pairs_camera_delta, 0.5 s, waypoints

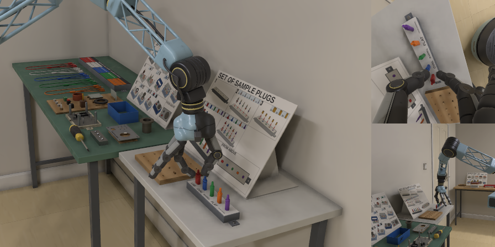R 35 129 1325, 9 93 36, -100 9 0, 14, tips 0 -20 176, 30 125 157, 0 18 178, -30 118 163. Camera 676, 3 -93 -36

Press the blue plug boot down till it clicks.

position x=+1 y=+14 z=+7 rotation rx=+0.0 ry=-0.1 rz=+0.1 grip=+1 thumb thumb_x=+0 thumb_y=+0 thumb_z=+0 index index_x=+0 index_y=+0 index_z=+0 middle middle_x=+0 middle_y=+0 middle_z=+0 ring ring_x=+0 ring_y=+7 ring_z=-6
